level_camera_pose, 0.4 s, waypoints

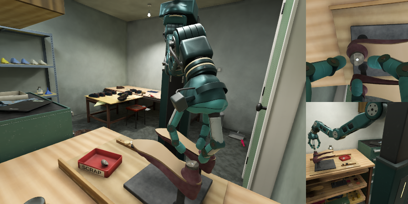R 102 171 284, 0 100 0, -33 0 94, 39, tips 0 -28 152, 24 14 152, -24 14 152. Base. Camera 373, 1 24 97, 100 -5 0
R526543321500600500467500594039t500500500i500500500m500500500 B500500500

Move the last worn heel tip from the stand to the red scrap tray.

R526544321500600499467501594040t500500501i501500500
